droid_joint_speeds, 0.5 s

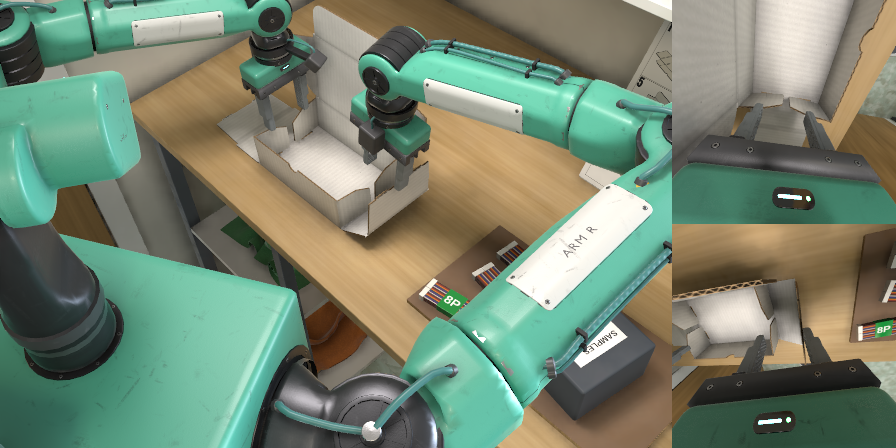R joints 102 35 -102 106 97 -74 99, 565 -98 121, 7 12 -99, -48 -87 -14, 55. L joints 97 24 -104 76 99 -79 -69, 693 119 77, 1 -1 -100, -87 49 -1, 61. Torso joints 548. Base. Camera -168 -353 909, 59 28 -76, 33 -94 -9

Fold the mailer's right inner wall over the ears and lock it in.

[0.17, 0.41, -0.20, 0.69, -0.92, 0.12, 0.58, 0.75, 0.00, 0.00, 0.00, 0.00, 0.00, 0.00, 0.00, 0.44, -0.003, 0.000, 0.000, 0.000]
